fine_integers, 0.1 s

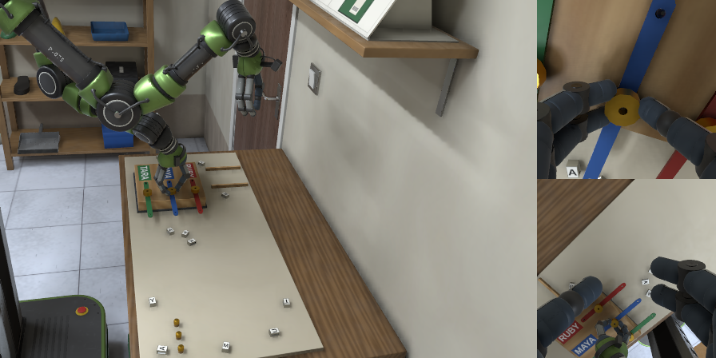R 663 -275 438, 10 -14 -99, -60 -80 5, 36, tips 0 -27 145, 12 26 146, -12 26 146. L 482 -68 75, 0 0 -100, 96 27 0, 17, tips 0 17 144, 12 -16 146, -12 -18 146. Base. Camera 322 -1465 957, 28 82 -51, 96 -27 10
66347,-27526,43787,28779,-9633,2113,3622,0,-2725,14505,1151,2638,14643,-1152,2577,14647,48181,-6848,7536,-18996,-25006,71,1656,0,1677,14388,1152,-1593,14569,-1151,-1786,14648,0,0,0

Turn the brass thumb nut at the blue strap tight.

66374,-27560,43776,28775,-9631,2108,3633,0,-2732,14500,1152,2627,14649,-1152,2547,14638,48255,-6982,7649,-19133,-24944,70,240,0,1170,14186,1151,-1092,14418,-1151,-1191,14448,1,-9,0
